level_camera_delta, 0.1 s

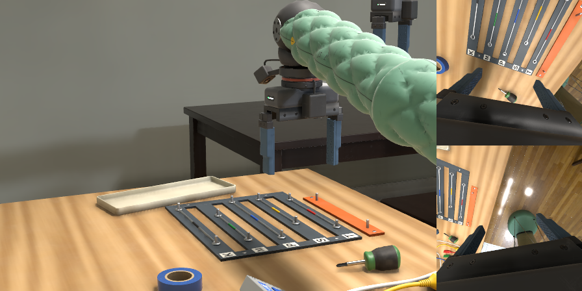R 342 134 1417, 0 100 0, 58 0 81, 110. L 127 265 1101, 0 100 0, 89 0 46, 110. Camera 1262, 0 21 98, 100 2 0

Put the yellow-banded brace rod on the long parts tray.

R500500500500500500500 L497507523500502500460
